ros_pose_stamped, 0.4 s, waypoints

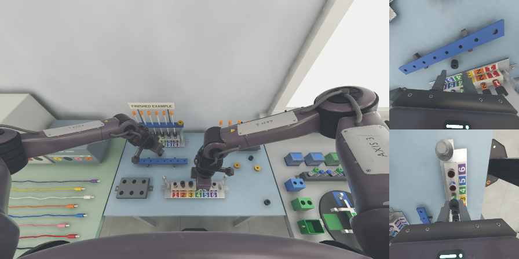R 356 -17 938, 0 15 -99, -100 0 0, 20. L 534 185 904, 27 -16 -95, 50 87 0, 38. Base. Head 0 52. Camera 132 2 1588, 61 0 -79, 0 -100 0
right_pose: {position: {x: 0.3561, y: -0.0168, z: 0.9378}, orientation: {x: -0.704, y: 0.706, z: 0.052, w: 0.051}}
right_gripper: {position: 0.0202}
left_pose: {position: {x: 0.5339, y: 0.1847, z: 0.9044}, orientation: {x: 0.256, y: 0.954, z: -0.040, w: 0.152}}
left_gripper: {position: 0.0376}
base: {forward: 0.0000, left: 0.0000, turn_left: 0.000}
head: {pan: 0.000, tilt: 0.907}

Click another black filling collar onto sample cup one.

right_pose: {position: {x: 0.3559, y: -0.0178, z: 0.9251}, orientation: {x: -0.705, y: 0.706, z: 0.050, w: 0.049}}
right_gripper: {position: 0.0103}
left_pose: {position: {x: 0.5331, y: 0.1866, z: 0.8713}, orientation: {x: 0.257, y: 0.954, z: -0.040, w: 0.152}}
base: {forward: 0.0000, left: -0.0001, turn_left: 0.000}
